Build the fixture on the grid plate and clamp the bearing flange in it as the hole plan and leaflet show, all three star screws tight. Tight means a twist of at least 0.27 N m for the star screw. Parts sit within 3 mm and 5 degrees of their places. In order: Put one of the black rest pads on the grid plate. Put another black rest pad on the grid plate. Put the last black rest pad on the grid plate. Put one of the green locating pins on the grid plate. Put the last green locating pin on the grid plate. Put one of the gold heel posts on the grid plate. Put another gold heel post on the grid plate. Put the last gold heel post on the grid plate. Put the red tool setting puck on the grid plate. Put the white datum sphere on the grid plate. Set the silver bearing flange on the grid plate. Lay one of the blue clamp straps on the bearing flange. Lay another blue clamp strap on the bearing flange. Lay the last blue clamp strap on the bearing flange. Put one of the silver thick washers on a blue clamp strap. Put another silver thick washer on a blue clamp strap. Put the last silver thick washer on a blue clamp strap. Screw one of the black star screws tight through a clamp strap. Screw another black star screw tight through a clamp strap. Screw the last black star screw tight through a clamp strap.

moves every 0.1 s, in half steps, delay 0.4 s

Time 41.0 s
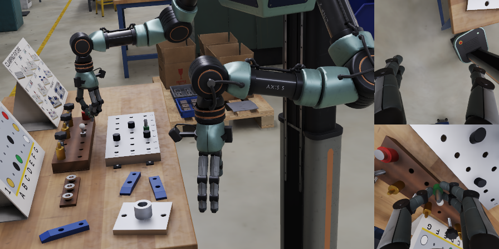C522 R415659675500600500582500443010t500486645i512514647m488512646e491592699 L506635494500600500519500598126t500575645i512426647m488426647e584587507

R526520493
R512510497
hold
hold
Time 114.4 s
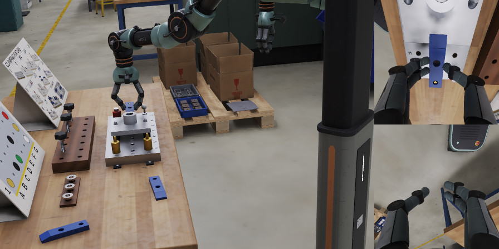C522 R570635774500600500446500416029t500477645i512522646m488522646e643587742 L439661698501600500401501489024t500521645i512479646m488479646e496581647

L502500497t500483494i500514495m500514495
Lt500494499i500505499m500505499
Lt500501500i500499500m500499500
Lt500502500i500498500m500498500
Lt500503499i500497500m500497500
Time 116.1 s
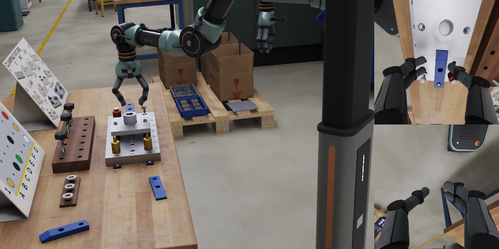C522 R570635774500600499446499416029t500477645i512522646m488522646e643587742 L446652682500600500401500486043t500531645i512470646m488471646e509596633

L539506413
L529506438
L517504463
hold
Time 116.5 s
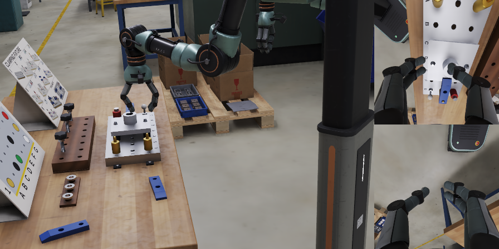C522 R570635774500600499446499416029t500477645i512522646m488522646e642587742 L455652662500600500401500484043t500531645i512470646m488471646e519603611

L501500496
hold
hold
B500504500
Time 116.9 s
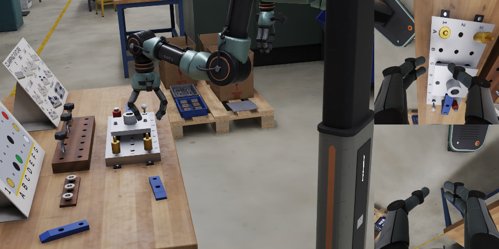C522 R570635774500600500446500416029t500477645i512522646m488522646e642587742 L460653651500600500401500483043t500531645i512470646m488471646e522604601

B499515500
B498531501
B497544502
B496550502
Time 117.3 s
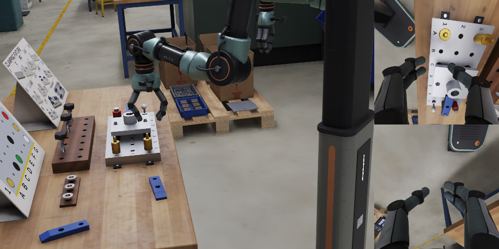C522 R570635774500600499446499416029t500477645i512522646m488522646e642587742 L460653651500600500401500483043t500531645i512470646m488471646e522604601

L493502487 B496545501
B498531501
B499514501
L513492518497500500500
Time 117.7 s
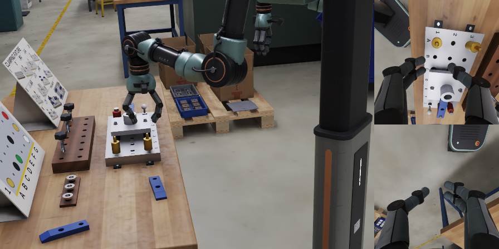C522 R563636763500600499446499416029t500477645i512522646m488522646e632587728 L453653640500600500401500483043t500531645i512470646m488471646e513603587

L513492518
hold
hold
hold
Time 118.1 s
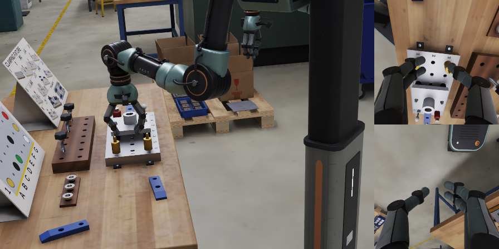C522 R554634751500600500446501416029t500477645i512522646m488522646e628587721 L445654627501600501402501483043t500531645i512470646m488471646e509604580

hold
hold
hold
hold
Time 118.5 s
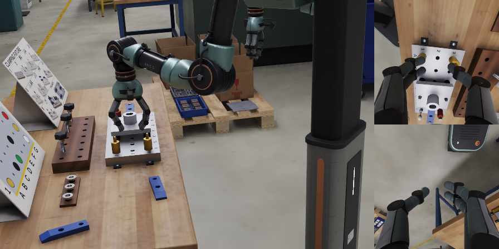C522 R557635754500600499446499416029t500477645i512522646m488522646e628587722 L447653630501600499402500483043t500531645i512470646m488471646e508603580

hold
L511500473
L521504445500498500500
L536508416
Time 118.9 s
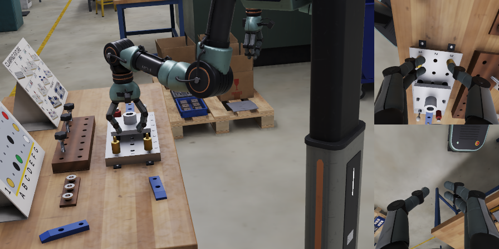C522 R556635753500600500446500416029t500477645i512522646m488522646e628587721 L446653629501600500402501483043t500531645i512470646m488471646e508603580

L546510398500496500500
L552514388500496500500
L554520384501496498500
L552526390501496498500
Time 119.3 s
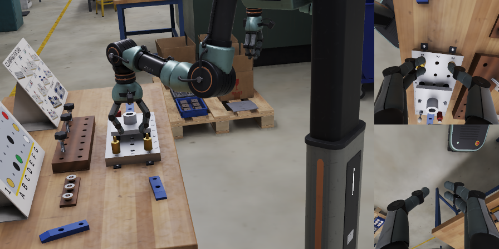C522 R556635753500600499446500416029t500477645i512522646m488522646e628587722 L451654620501600499402500482043t500531645i512470646m488471646e511602569

L546530401
L538534418500498500500
L531536435500498500500
L520534459500498500500
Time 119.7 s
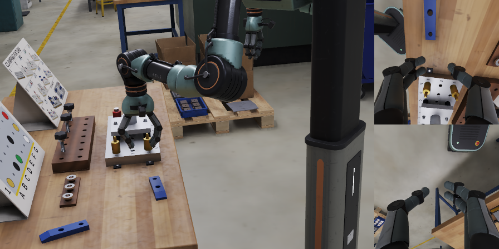C522 R556635753500600500446500416029t500477645i512522646m488522646e628587721 L460658599501600499402501479043t500531645i512470646m488471646e514589539

L512530479
L505518494
L502506497
hold
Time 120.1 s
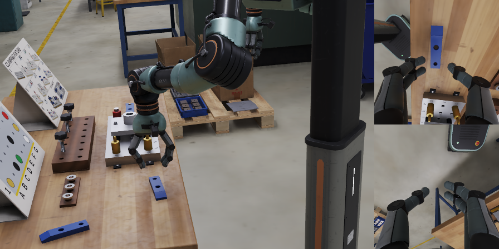C522 R556635753500600500446500416029t500477645i512522646m488522646e628587721 L468665583501600499403501478043t500531645i512470646m488471646e515578527

hold
L500516500
L500530500
L500536500
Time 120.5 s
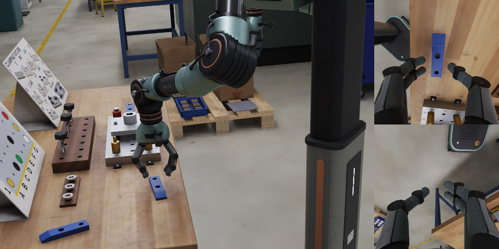C522 R556635753500600500446500416029t500477645i512522646m488522646e628587721 L468668582501600500403501477043t500531645i512470646m488471646e517579528

L500534500
L501528498
L501520498
L501510498
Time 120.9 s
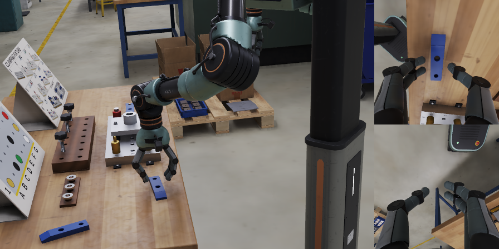C522 R556635753500600500446500416029t500477645i512522646m488522646e628587721 L468674582501600500403501477043t500531645i512470646m488471646e519583531

hold
hold
hold
Lt500492500i500508500m500508500
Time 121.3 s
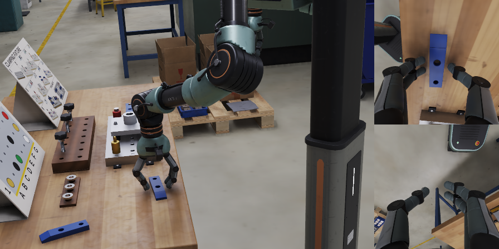C522 R556635753500600500446500416029t500477645i512522646m488522646e628587721 L468678582501600499403501477043t500531645i512470646m488471646e521586534

Lt500488500i500512500m500511500
Lt500488500i500512500m500512500
Lt500497499i500503499m500503499
Lt500490496i500507497m500507497
Lt500481492i500513495m500514495
Lt500477490i500517494m500517494
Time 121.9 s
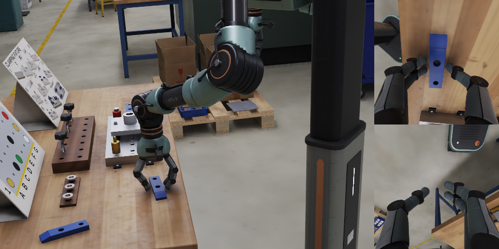C522 R556635753500600500446500416029t500477645i512522646m488522646e628587721 L468678582501600499403501477028t500523645i512478647m488478646e521586534

hold
Lt500477490i500518494m500518494
L500494500
L502474501500498500500
L499452507502490501500
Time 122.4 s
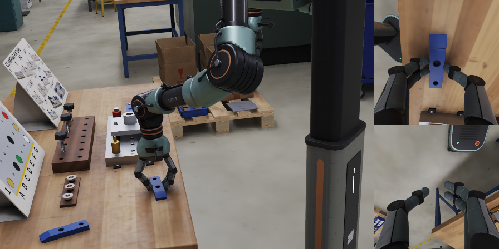C522 R556635753500600500446500416029t500477645i512522646m488522646e628587721 L468679582501600499403501477024t500521645i512479646m488479646e521586534

L497442526500464500500
L494440546500436500500
L491448559500420500500
L492456565500414500500
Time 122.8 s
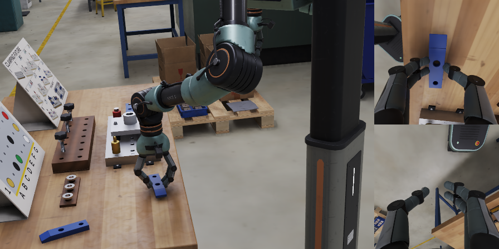C522 R556635753500600500446500416029t500477645i512522646m488522646e628587721 L468674583501600500403501474024t500521645i512479646m488479646e520584532

L492464565500414500500
L492468565500414500500
L491472562500414500500
L491474562500414500500
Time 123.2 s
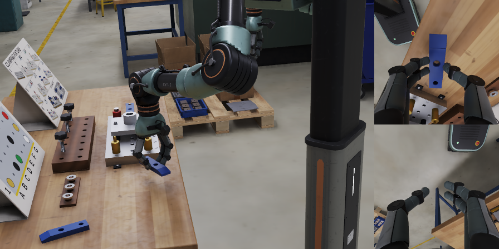C522 R556635753500600500446500416029t500477645i512522646m488522646e628587721 L466663595501600500435501424024t500521645i512479646m488479646e518588537

L491476562500412500500
L491478562500416500500
L491480562502416501500
L491480562502414501500
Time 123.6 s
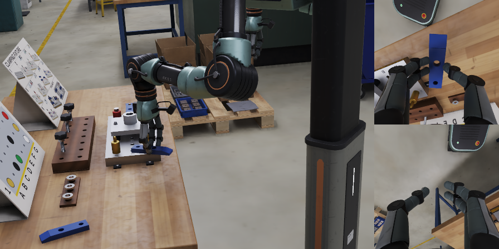C522 R556635753500600500446500416029t500477645i512522646m488522646e628587721 L463658609501600500492500400024t500521645i512479646m488479646e520597552

L492484561500414500500
L491486562500414500500
L491488562500416500500
L492490561500416500500
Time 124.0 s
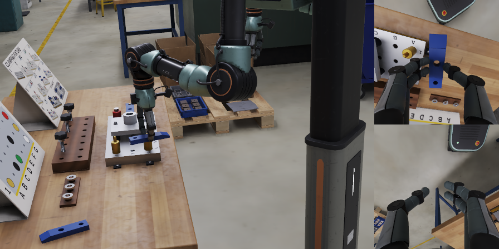C522 R556635753500600500446500416029t500477645i512522646m488522646e628587721 L461654621500600501545501411024t500521645i512479646m488479646e522603569

L491492557500420500500
L492496552500424503500
L495502545500436503500
L496508537500446500500
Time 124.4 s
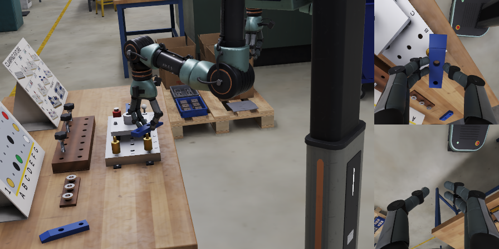C522 R556635753500600500446500416029t500477645i512522646m488522646e628587721 L459653634500600501589500454024t500521645i512479646m488479646e522605586

L496514525500462500500
L499516514502476501500
L501510506
L500502500502496501500
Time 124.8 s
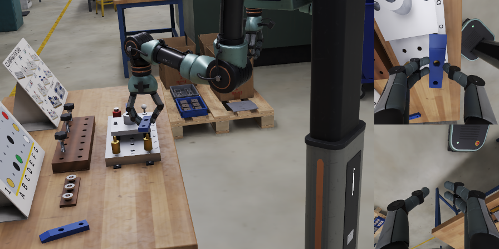C522 R556635753500600500446500416029t500477645i512522646m488522646e628587721 L457654645500600500600500504024t500521645i512479646m488479646e521605597

hold
L502496497500500500500
hold
L500498497
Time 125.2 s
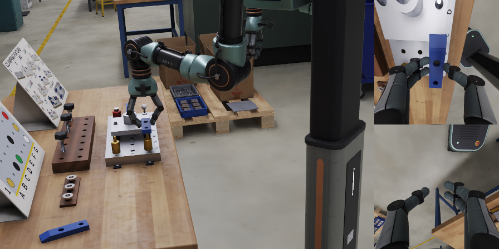C522 R556635753500600500446500416029t500477645i512522646m488522646e628587721 L457656647499600500599501511024t500521645i512479646m488479646e521604599

L498502496
L501508496
L502510497
L502514497
L500514497
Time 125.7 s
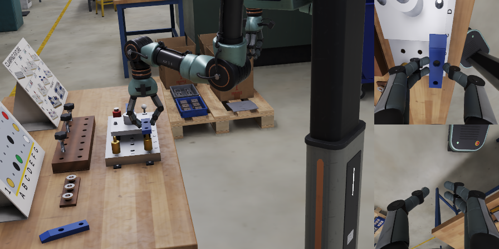C522 R556635753500600499446500416029t500477645i512522646m488522646e628587721 L457657647499600500599501511024t500521645i512479646m488479646e521604599

L501514498
L501512498
hold
hold
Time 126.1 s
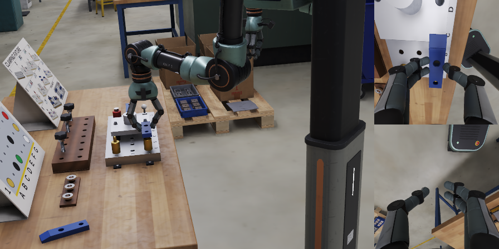C522 R556635753500600500446500416029t500477645i512522646m488522646e628587721 L457661646499600500599501511024t500521645i512479646m488479646e521604598

L500502497t500483493i500514495m500514495
Lt500494499i500505499m500505499
Lt500501500i500499500m500499500
Lt500502500i500498500m500498500
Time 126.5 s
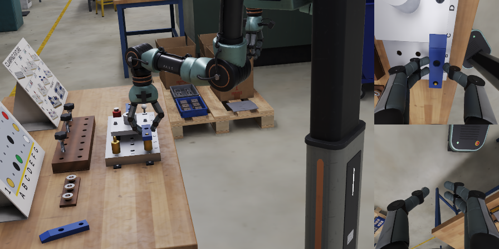C522 R556635753500600500446500416029t500477645i512522646m488522646e628587721 L457662647499600500599501511024t500521645i512479646m488479646e521604598

Lt500503500i500497500m500497500
L501496496t500504500i500496500m500496500
L499476494500498500500t500508500i500493500m500493500
L497456485500494500500t500506500
L483454451500478500500
L469464414500460500500
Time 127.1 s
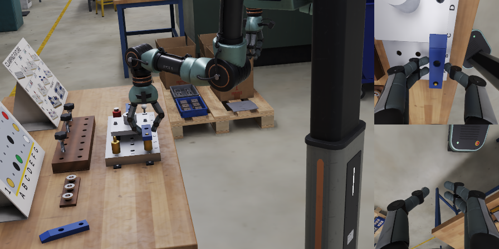C522 R556635753500600499446500416029t500477645i512522646m488522646e628587721 L457662646499600500599501511030t500524645i512477646m488477646e521605598

L461478392501450498500
L456488383501446498500
L455496380500444500500
L457498384500444500500
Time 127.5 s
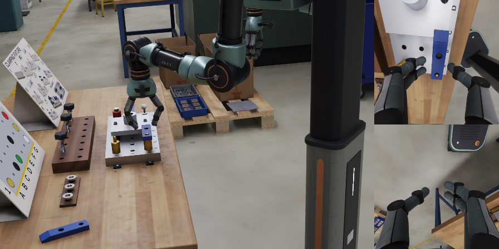C522 R556635753500600499446499416029t500477645i512522646m488522646e628587721 L454654638499600500596501526043t500531645i512471646m488471646e517605589

L457502381500444500500
L458504387500446500500
L457506384500444500500
L456506383500444500500
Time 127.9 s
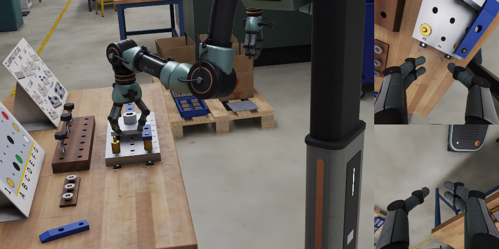C522 R556635753500600500446500416029t500477645i512522646m488522646e628587721 L444653613499600500578501562043t500531645i512470646m488470646e505599561

L457508384500444500500
L457510384500444500500
L457514384500444500500
L459514388502446501500
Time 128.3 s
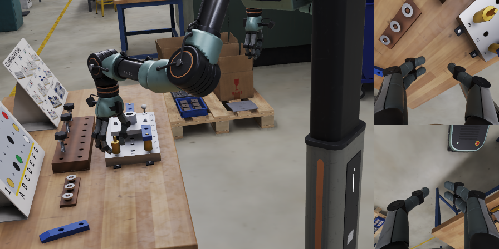C522 R556635753500600500446500416029t500477645i512522646m488522646e628587721 L435654589499600499548501588043t500531645i512470646m488470646e495582538

L460516386502446501500
L459520385499446502500
L461524392499448502500
L465524403499454502500
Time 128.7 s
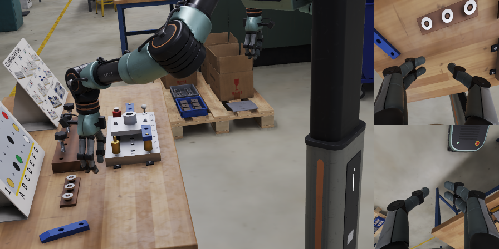C522 R556635753500600500446500416029t500477645i512522646m488522646e628587721 L427657568500600499514501599043t500531645i512470646m488470646e489568528

L471524418499462502500
L477526436500470500500
L485526458500480500500
L493524477497488500500
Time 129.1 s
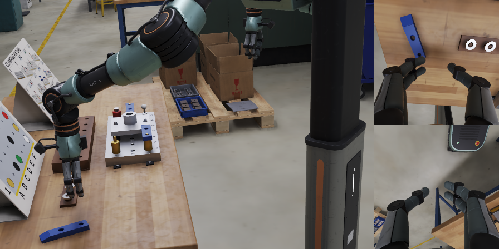C522 R556635753500600500446500416029t500477645i512522646m488522646e628587721 L417662542500600500472500596043t500531645i512470646m488470646e486566529

L500514490
L502504497499498502500
hold
hold
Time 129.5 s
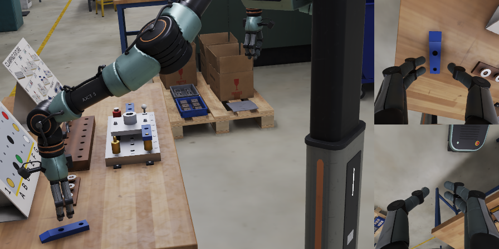C522 R556635753500600500446500416029t500477645i512522646m488522646e628587721 L413668532500600500457500590043t500531645i512470646m488470646e483571536

hold
hold
hold
L503498502
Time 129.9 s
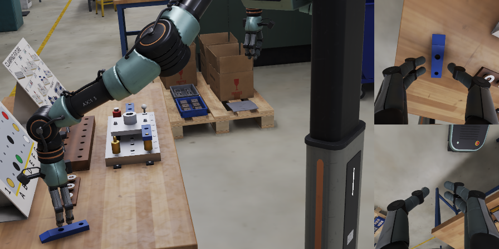C522 R556635753500600500446500416029t500477645i512522646m488522646e628587721 L413669532500600499456500590043t500531645i512470646m488470646e483572536

hold
hold
hold
L503512500
L502528501
